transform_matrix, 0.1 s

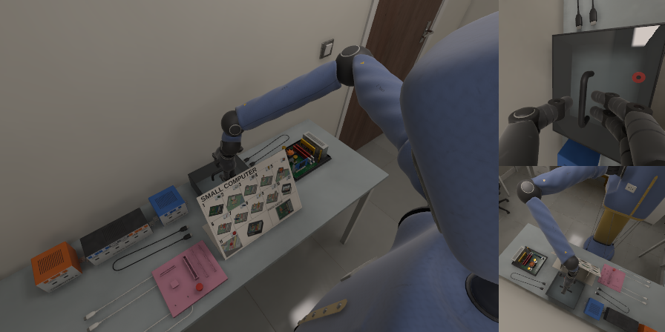R 862 -227 133, 42 -4 -91, -90 8 -42, 30, tips 0 -27 177, 15 25 178, -15 25 178. Base. Camera 135 196 1065, 52 -42 -74, -65 -76 -3
matrix: -0.089 -0.903 0.421 0.862 -0.996 0.081 -0.037 -0.227 -0.001 -0.422 -0.907 0.133; gripper: 0.030; thumb: 0.000 -0.027 0.177; index: 0.015 0.025 0.178; middle: -0.015 0.025 0.178
base: 0.000 0.000 0.000

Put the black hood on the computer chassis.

matrix: -0.089 -0.903 0.421 0.862 -0.996 0.081 -0.037 -0.227 -0.001 -0.423 -0.906 0.132; gripper: 0.024; thumb: 0.000 -0.022 0.177; index: 0.015 0.021 0.178; middle: -0.015 0.019 0.178
